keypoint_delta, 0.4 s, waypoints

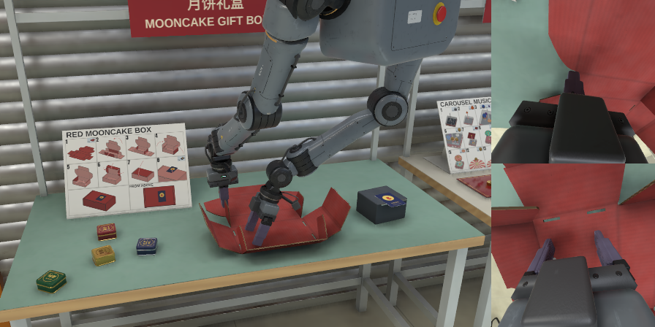R 17 756 1293, -36 93 -9, -25 0 97, 79. L -78 723 1443, 5 100 1, 97 -5 24, 0. Base. Camera 775, 0 37 93, 100 1 0

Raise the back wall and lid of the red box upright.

R502509499501500496498499505 L507478474505500503496501502 B500500500
